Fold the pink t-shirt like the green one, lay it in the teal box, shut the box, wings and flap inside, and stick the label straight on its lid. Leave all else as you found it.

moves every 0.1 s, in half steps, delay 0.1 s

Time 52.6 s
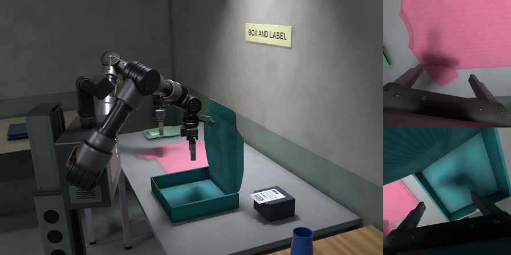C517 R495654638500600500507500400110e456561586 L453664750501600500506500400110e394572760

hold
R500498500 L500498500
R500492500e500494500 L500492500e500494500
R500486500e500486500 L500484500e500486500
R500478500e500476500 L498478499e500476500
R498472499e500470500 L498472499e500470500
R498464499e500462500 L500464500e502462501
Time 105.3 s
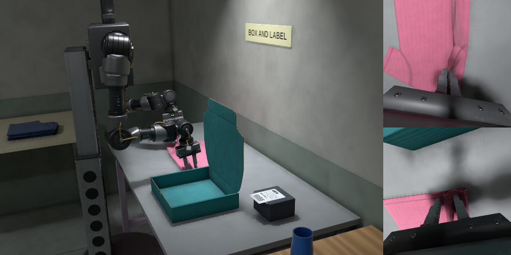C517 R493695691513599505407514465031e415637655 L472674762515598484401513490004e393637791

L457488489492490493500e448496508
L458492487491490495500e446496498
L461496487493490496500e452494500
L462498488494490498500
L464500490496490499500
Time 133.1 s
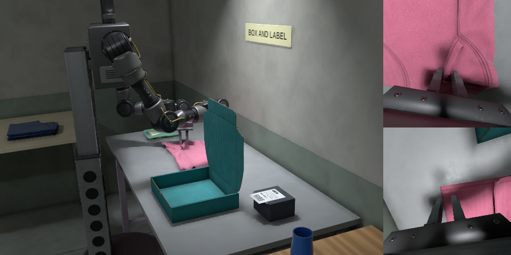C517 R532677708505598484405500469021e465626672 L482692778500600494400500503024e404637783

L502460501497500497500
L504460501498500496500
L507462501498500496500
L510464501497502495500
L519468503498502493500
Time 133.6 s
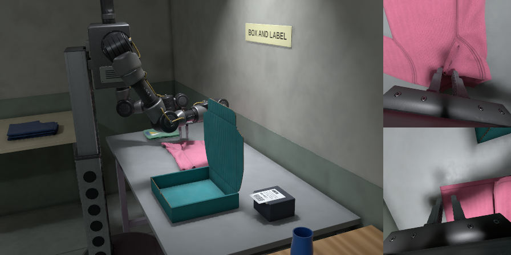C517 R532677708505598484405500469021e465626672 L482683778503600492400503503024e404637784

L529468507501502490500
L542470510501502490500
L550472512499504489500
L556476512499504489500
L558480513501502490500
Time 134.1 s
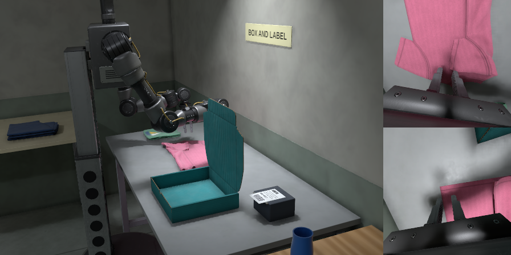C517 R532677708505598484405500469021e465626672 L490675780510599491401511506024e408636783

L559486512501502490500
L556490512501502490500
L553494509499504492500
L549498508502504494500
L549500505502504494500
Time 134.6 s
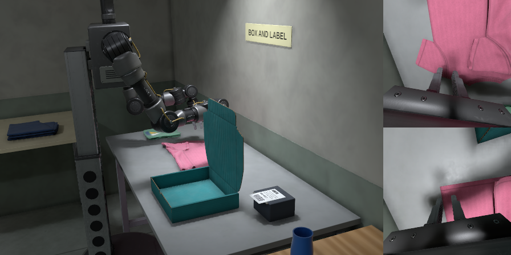C517 R532677708505598484405500469021e465626672 L504672783518598491402519508024e419634781

L547500507503504497500
L544500504503504497500
L543498503503504497500
L540500500
L536498502501502496500
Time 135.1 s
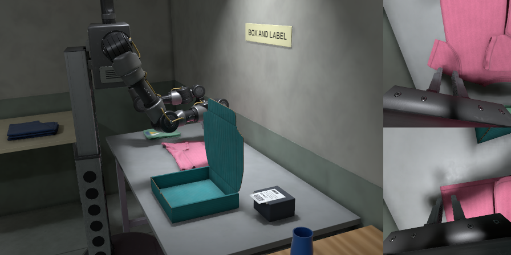C517 R532677708505598484405500469021e465626672 L516672784521598492403521512024e428631781

L521500500
hold
hold
hold
hold
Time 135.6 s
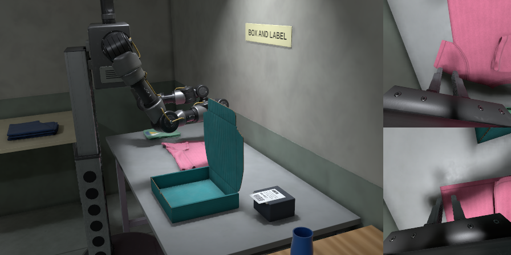C517 R532677708505598484405500469021e465626672 L521672784522597492404523513024e432629781

R501508498500502500503 L513508498502502504500
R504518498502502501505 L525518495502504507503
R505526497504502501500 L533528492502506510500
R505528497504502501503 L533534492504506511505
R503530497504502501500 L532536491505508512500
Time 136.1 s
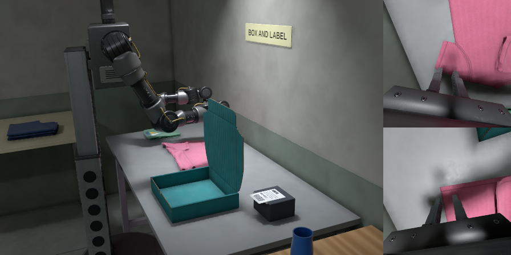C517 R532680707505599485404500470026e465626672 L525675783518598493403519515027e437627781

R501530498504502501500 L528538492505508512500
R501532498504502501500 L522540493504508511500e552466495
R501532498504504501500 L515540495504508511503
R501530498504504501500 L508540497504508511500
R500530500504502501503 L504540498505508510500
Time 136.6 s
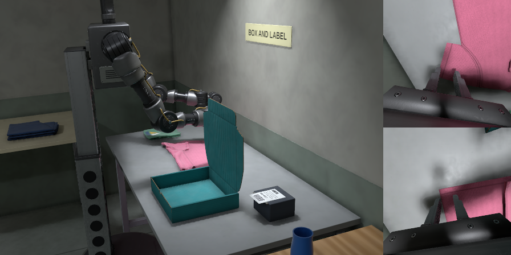C517 R533687707503599488404500472029e465627674 L531684782508600496403509522032e451619781

R499526502504502501500 L500538500506508508500
R499522502 L498534499506506505500
R500516500503502500500 L498522499503504503500
R500512500 L500514497
R498510499 L500508500
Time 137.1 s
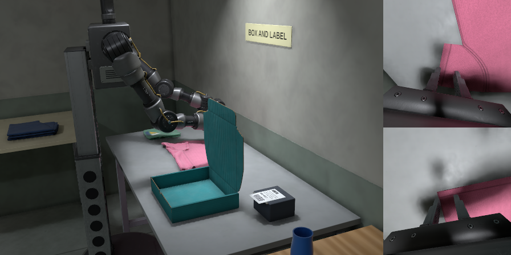C517 R533694707502600491403500475032e464626675 L532694782500600500404500528032e458612782

R500510500 L500508500
R500508500 L500506500
R502508501 L500508500
R500506500500500500497
R500504500500500500496
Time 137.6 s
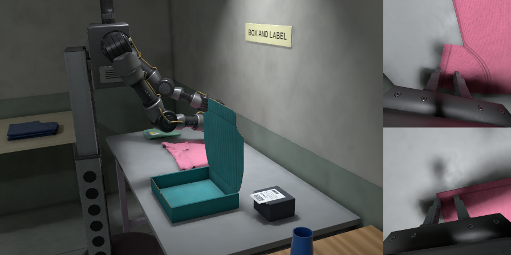C517 R533696707502600492403500475032e464626676 L532695782501600500404501528032e460611782

R501504498500500500509
hold
hold
hold
hold
R498504499500500500497 L496506502500500500496
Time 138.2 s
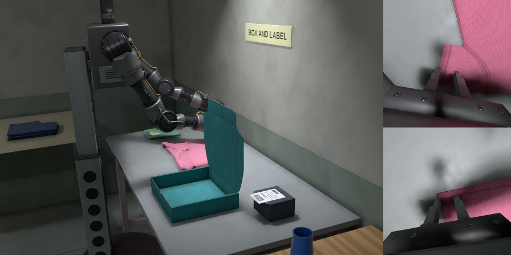C517 R533696707502600492403500475031e465626676 L532695782501600500404501528032e460611782

R496504499500500500492 L496504502502500501492
L493504502
R494504498500500500492 L493504502499500502493
L492504503
R494504498498500499496 L492504503500500500496
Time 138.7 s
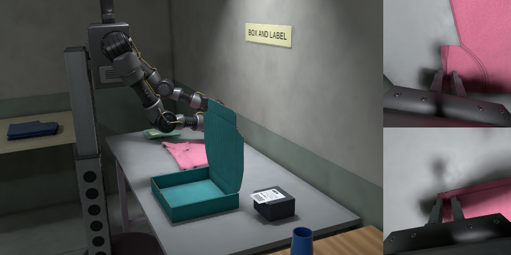C517 R532696707502600492403500475019e464627675 L531695782500600500404500528020e458612782

R494504498
R494504498499500502497 L493504502502500501496
R494504498 L493504502
R494504498500500500497 L493504502499500502497
R491504498 L492504503
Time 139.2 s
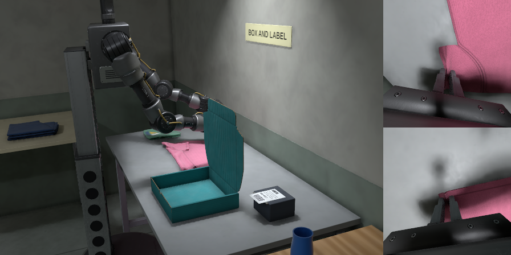C517 R531696707502600492403500475012e463627675 L530695782501600501404500528012e457614782

R491504498500500500497 L492504503500500500497
L492504503
R496504499 L495504503502498501503
R496504499
hold
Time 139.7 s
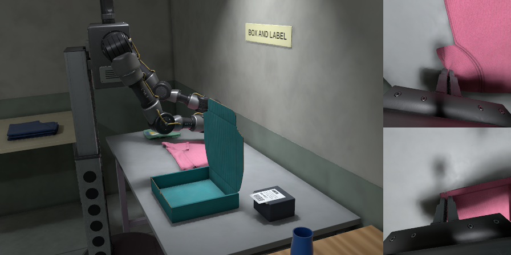C517 R530696706503600492403500475004e461628674 L529695783501600501404500528004e455615782

R498504499499500502496
L499504502500500500495
hold
R498504499
hold
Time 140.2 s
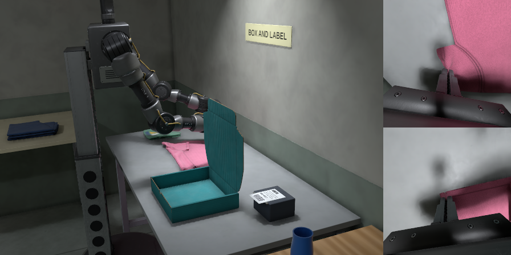C517 R530696706502600491403500475003e461628674 L529695783501600501404500528003e455615782

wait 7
Le498502509
hold
Le498502520
R498502499 L497498500497498500500
R498496499500498497500 L496486502497492497500e480516517
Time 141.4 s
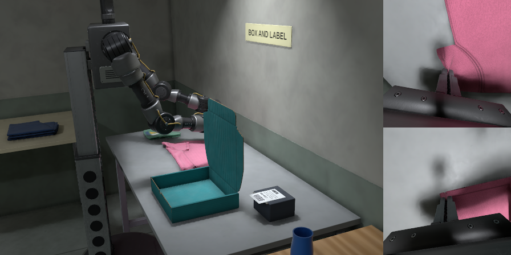C517 R530696706502600492403500475003e461628674 L529695783501600501404500528003e454616784

R498492499 L494474500495488493500
R496488499501500496500 L494468500497486492500
R496488499 L491466498494486492500
R494490498501500496500 L489468498494486492500
R497490497 L484472497494486492500
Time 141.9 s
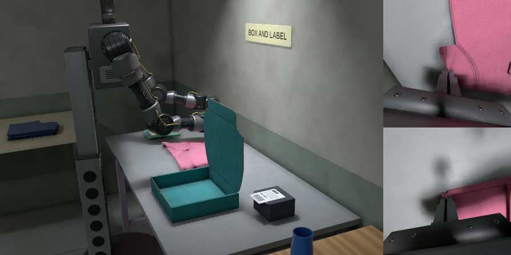C517 R529694706504600492403502474003e459629672 L528690782505600498402505520003e447621786

R496490499500500497500 L484472497497486492500
R493490499500500497500 L481472494495486490500
R491490498501500496500 L480472493495486490500
R491492498501500496500 L477474493494486492500
R493490499 L476474495494488492500
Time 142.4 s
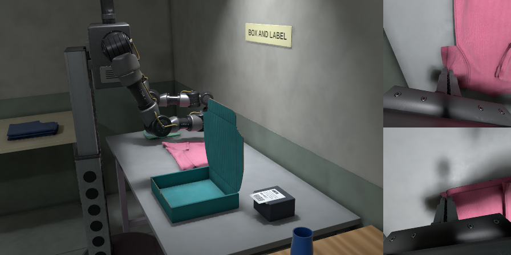C517 R528692706507599492403505474003e457630670 L524682781513599494401514508003e437627783

R491492498500500497500 L473478495494488492500
R491492498501500496500 L471480493497486492500
R490494496501500496500 L470480492497486492500
R490492496 L468482491495488493500
R487492497500500497500 L465484491494488492500
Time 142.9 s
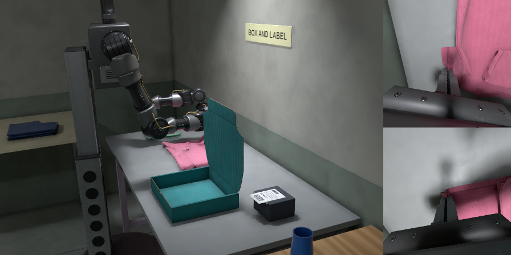C517 R526689705510599493404508475003e454632668 L516676779522597492403522495003e426631780

R487494497500500497500 L465486491494486492500
R487496497501500496500 L464486490495486493500
R489496498501500496500 L464488490495488493500
R489496498501500496500 L461492490495488493500
R487496497500500497500 L461494490495486493500
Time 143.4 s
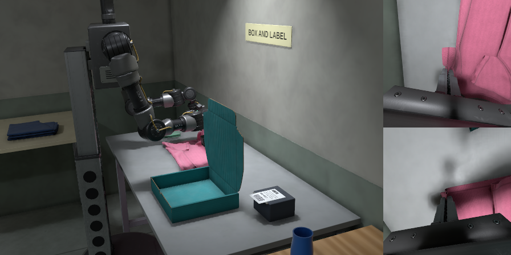C517 R523688704513599494404511475003e451633665 L508672777529595490405528483003e415634776

R487496497500500497500 L461496490497486495500
R487498497501500496500 L463498491497486495500
R487498497501500496500 L463500491495486496500
R487500497 L462502488497486497500
R488500495500500497500 L462504488497486497500
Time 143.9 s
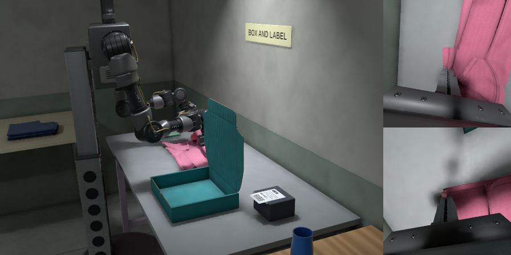C517 R520687704516599494404514475003e448634661 L499671775535593490409531472003e402636776

R488502495501500496500 L464506490497486497500
R489502498501500496500 L463508491497486497500
R489502498501500496500 L465510491498486499500
R489502498 L467512492497486500500
R490502496500500497500 L470514492497486500500
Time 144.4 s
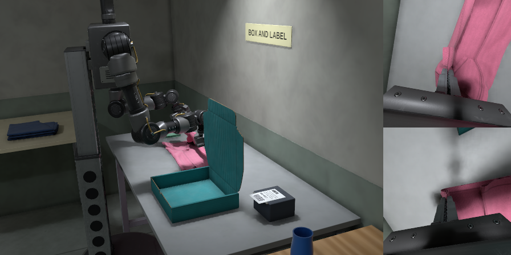C517 R517687703519598494405517475003e445635658 L489673772538592493414532461003e391637784

R491504498501500496500 L471516491497486500500
R490506496501500496500 L473518492499486502500
R489506498501500496500 L473518492499486502500
R491506498 L476520495499484502500
R494506498500500497500 L477524496497484503500
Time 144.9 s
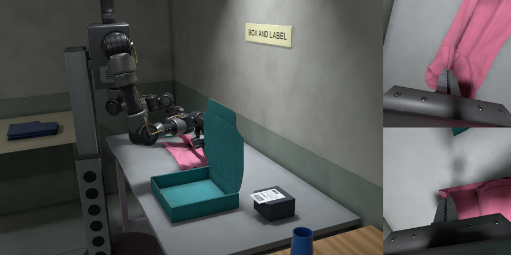C517 R514688702522597495405520475003e443635654 L481677770538592496420531449003e387636796

R494506498501500496500 L478524494497484503500
R494506498501500496500 L481526494499486504500
R494508498501500496500 L486526495499486504500e511498509
R496510499 L487528497498484506500e508500497
R496510499500500497500 L487528497499484507500e510500498
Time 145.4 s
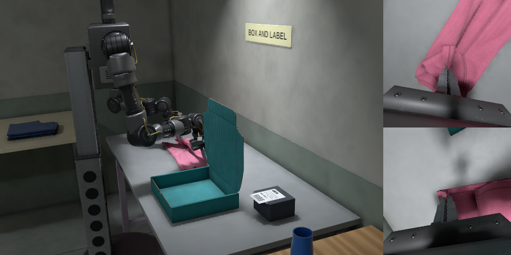C517 R512690702525597495406523475003e442635652 L476683769536593500426528439003e388636803

R497508500501500496500 L491528498500484506500e511502496
R498510499501500496500 L496530499500484506500e509502487
R498508499501500496500 L496526499499488504500e505502486
R500504500
L498504499499498502500
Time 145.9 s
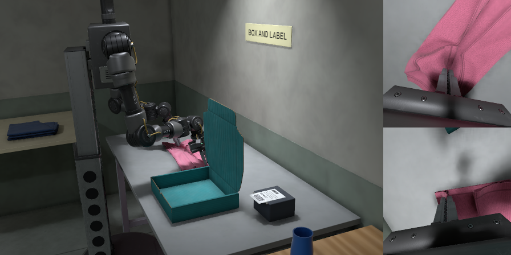C517 R512692701527596496406525475003e441635650 L475690768531595503433525430003e390636801

L500500500500498500500
hold
hold
hold
hold
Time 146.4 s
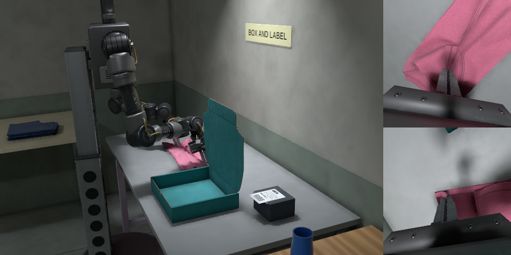C517 R512693701528596496407526475003e441635649 L474691768531595504434524429003e390636801

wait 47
L498498499
L495498496
L492498493
L492500493
L492498493
